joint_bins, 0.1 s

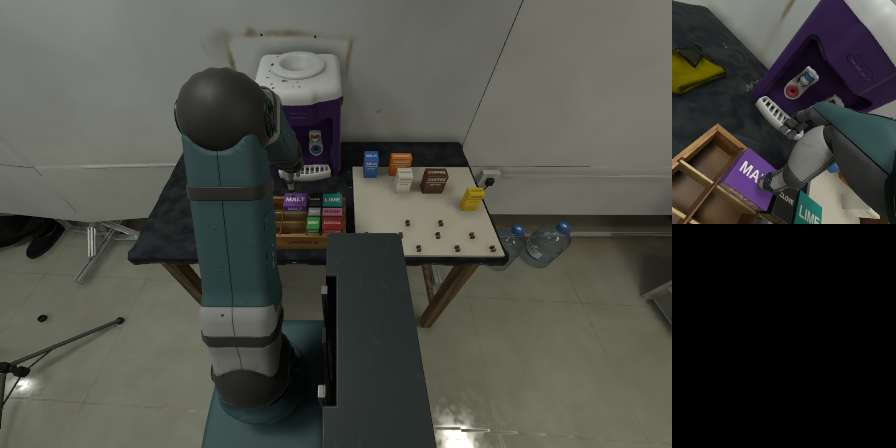R joints 90 27 113 3 -1, 73 -558 901, -1 0 -100, 0 -100 0, 72, tips 15 3 124, 24 90 126, 6 90 125. Torso joints 588. Base. Head -90 52. Camera -60 98 1533, 0 -61 -79, -100 0 0

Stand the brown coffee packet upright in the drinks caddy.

128 131 123 130 128 190 128 128 128 128 128 128 128 128 128 128 128 128 128 128 128
